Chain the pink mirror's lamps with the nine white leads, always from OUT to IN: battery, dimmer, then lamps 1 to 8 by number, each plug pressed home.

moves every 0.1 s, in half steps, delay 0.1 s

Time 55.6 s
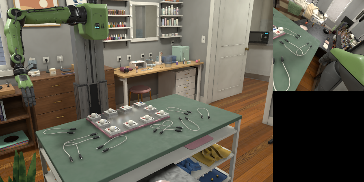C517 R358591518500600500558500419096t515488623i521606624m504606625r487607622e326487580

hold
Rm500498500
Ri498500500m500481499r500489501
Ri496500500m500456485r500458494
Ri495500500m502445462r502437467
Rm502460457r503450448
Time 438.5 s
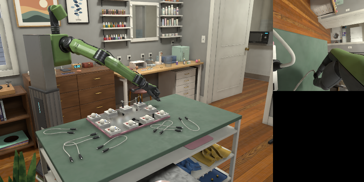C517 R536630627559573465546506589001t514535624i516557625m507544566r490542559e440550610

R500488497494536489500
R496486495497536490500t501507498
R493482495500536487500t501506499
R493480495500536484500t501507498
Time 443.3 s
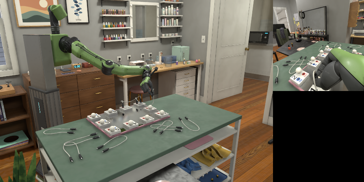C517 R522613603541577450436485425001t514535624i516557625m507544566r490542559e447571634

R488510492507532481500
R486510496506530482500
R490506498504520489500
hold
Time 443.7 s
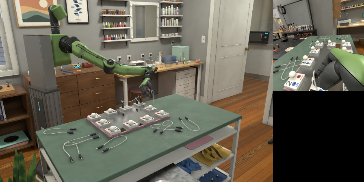C517 R520615602540574445420499440001t514535624i516557625m507544566r490542559e449571639

hold
R500500500500500500500
R500506500e500508500
R498514501e500516500
R498516501e500518500
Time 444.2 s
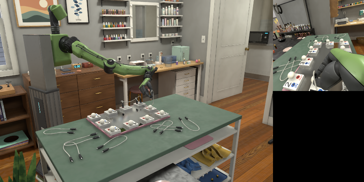C517 R519615602539574445419500441001t514535624i516557625m507544566r490542559e449571640

R500510500e500510500
R500502500
hold
hold
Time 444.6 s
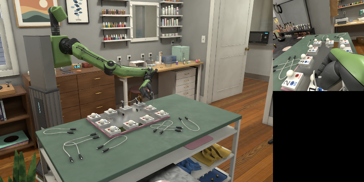C517 R519618602539574445419499441001t514535624i516557625m507544566r490542559e449573640

hold
R500520500503500497500
R500540500505500496500
R498548501503496497500
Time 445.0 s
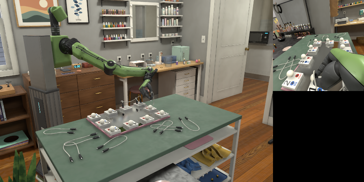C517 R519619602540574445419500441001t514535624i516557625m507544566r490542559e450573640

R498540501502494499500
R500528500500494500500
R499518498500496500500
R500510500
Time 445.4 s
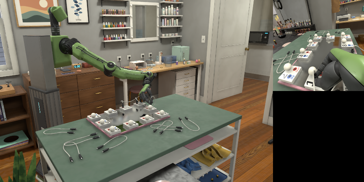C517 R519627602542574448421502439001t514535624i516557625m507544566r490542559e449576642

hold
hold
hold
R498502501500500500500
hold
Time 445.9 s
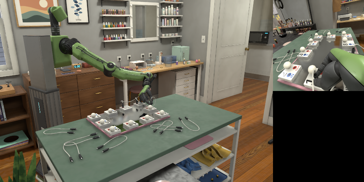C517 R519628602543574448422502438001t514535624i516557625m507544566r490542559e448576642

R500504500499498498500
R500504500
R500506500
hold
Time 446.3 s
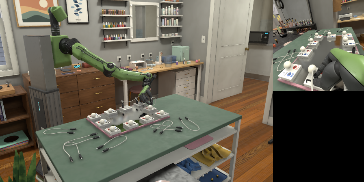C517 R519629602544574448422502437001t514535624i516557625m507544566r490542559e448577642

R500504500
Rt501507498i501493498
Rt501509498i501492498m500500499r500501499
Rt501510497i501491497m500501498r500501498
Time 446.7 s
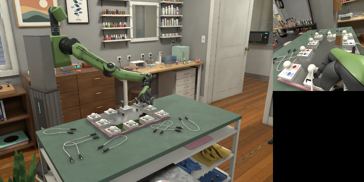C517 R519630602544574448422503437001t515535624i516557625m507544566r490542559e448577642

Rt501513496i502487496
Rt502516494i503484493
R501504502t502517494i503483493m500500499r500501499
R501504502500498500500
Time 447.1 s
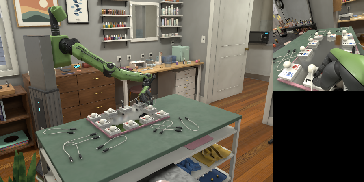C517 R519630602544574448422503437000t515536624i516556625m507545564r490543557e448577642

R500506500i503484494
R500508500
R500510500501498502500
hold
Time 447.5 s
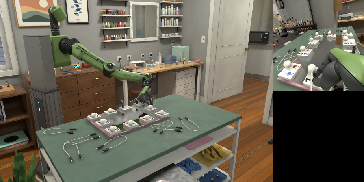C517 R519630602545573449423503437000t515536624i517556625m507545563r490544556e448577642

Rt501513496i501488495
R500504500500500500500t500504499i500496499
R500502500t500499500i500501500
R503498497t500498500i500502500
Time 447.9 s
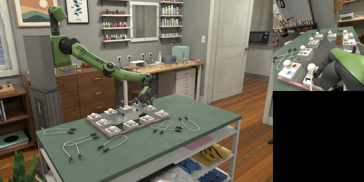C517 R519630602544574449423502436001t515535624i516556625m507545563r490544556e448578642

R505494496t500497500i500503500
R502492496t500496500i500504500
Rt500496500i499505500m500498503r500498504
Rt500498500m500498505r500497506
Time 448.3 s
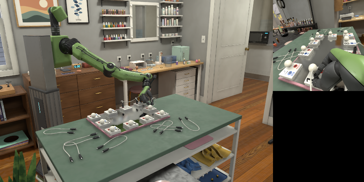C517 R520630601544574449423502436006t515532624i517560625m507545563r490544556e448577642

Rm499499507r500497507
Rt500502500i499499500m499500508r500499506
R503498500t500507499i500494499m500501505r500500503
R504496502500498500500t500504500i500496500m500501504r500500502
